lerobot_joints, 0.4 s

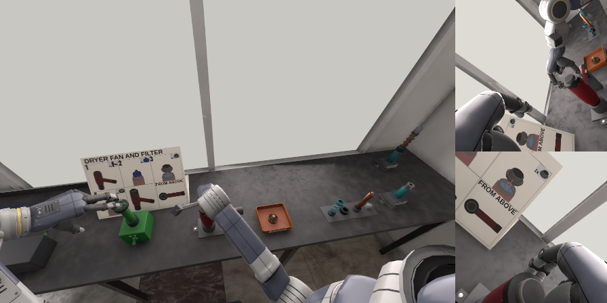R joints -35 17 0 94 -16 -77 26, 469 21 190, 0 1 -100, 99 15 0, 51, tips 15 14 124, 25 81 125, 6 80 125, -10 43 56, -22 42 51. L joints 59 26 -12 104 74 -115 -70, 396 313 337, 30 -22 -93, -42 85 -33, 96, tips 15 12 123, 24 -105 125, 6 -106 125, -10 -41 66, -21 -39 60. Torso joints 706. Base. Camera 114 -10 812, 71 -10 -69, -14 -99 0
{"right_j1.pos": -35.0, "right_j2.pos": 16.6, "right_j3.pos": -0.5, "right_j4.pos": 94.0, "right_j5.pos": -15.9, "right_j6.pos": -77.1, "right_j7.pos": 26.0, "right_grip.pos": 54, "right_thumb_x.pos": 15.1, "right_thumb_y.pos": 14.2, "right_thumb_z.pos": 124.4, "right_index_x.pos": 24.5, "right_index_y.pos": 81.0, "right_index_z.pos": 125.4, "right_middle_x.pos": 6.2, "right_middle_y.pos": 80.3, "right_middle_z.pos": 125.2, "right_ring_x.pos": -10.1, "right_ring_y.pos": 42.6, "right_ring_z.pos": 56.1, "right_little_x.pos": -21.8, "right_little_y.pos": 41.7, "right_little_z.pos": 51.3, "left_j1.pos": 59.0, "left_j2.pos": 26.2, "left_j3.pos": -12.3, "left_j4.pos": 103.8, "left_j5.pos": 74.3, "left_j6.pos": -115.3, "left_j7.pos": -69.6, "left_grip.pos": 100, "left_thumb_x.pos": 14.9, "left_thumb_y.pos": 12.3, "left_thumb_z.pos": 122.9, "left_index_x.pos": 23.8, "left_index_y.pos": -104.7, "left_index_z.pos": 124.7, "left_middle_x.pos": 6.1, "left_middle_y.pos": -106.3, "left_middle_z.pos": 125.3, "left_ring_x.pos": -9.5, "left_ring_y.pos": -40.7, "left_ring_z.pos": 65.8, "left_little_x.pos": -21.0, "left_little_y.pos": -38.7, "left_little_z.pos": 59.7, "t1.pos": 706.4, "forward.pos": 0.0, "left.pos": 0.0, "turn_left.pos": 0.0}

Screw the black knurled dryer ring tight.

{"right_j1.pos": -46.9, "right_j2.pos": 28.3, "right_j3.pos": 2.9, "right_j4.pos": 78.4, "right_j5.pos": -38.1, "right_j6.pos": -97.8, "right_j7.pos": 73.0, "right_grip.pos": 39, "right_thumb_x.pos": 17.4, "right_thumb_y.pos": 32.3, "right_thumb_z.pos": 121.4, "right_index_x.pos": 22.3, "right_index_y.pos": 71.5, "right_index_z.pos": 124.2, "right_middle_x.pos": 6.2, "right_middle_y.pos": 72.1, "right_middle_z.pos": 123.1, "right_ring_x.pos": -10.2, "right_ring_y.pos": 42.8, "right_ring_z.pos": 55.6, "right_little_x.pos": -21.4, "right_little_y.pos": 41.5, "right_little_z.pos": 51.2, "left_j1.pos": 59.0, "left_j2.pos": 26.3, "left_j3.pos": -12.3, "left_j4.pos": 103.8, "left_j5.pos": 74.4, "left_j6.pos": -115.2, "left_j7.pos": -69.6, "left_grip.pos": 100, "left_thumb_x.pos": 15.0, "left_thumb_y.pos": 12.5, "left_thumb_z.pos": 123.2, "left_index_x.pos": 23.8, "left_index_y.pos": -105.9, "left_index_z.pos": 124.5, "left_middle_x.pos": 6.0, "left_middle_y.pos": -106.5, "left_middle_z.pos": 125.2, "left_ring_x.pos": -9.5, "left_ring_y.pos": -40.7, "left_ring_z.pos": 65.8, "left_little_x.pos": -20.8, "left_little_y.pos": -38.6, "left_little_z.pos": 59.7, "t1.pos": 706.0, "forward.pos": -0.1, "left.pos": -0.1, "turn_left.pos": 0.0}
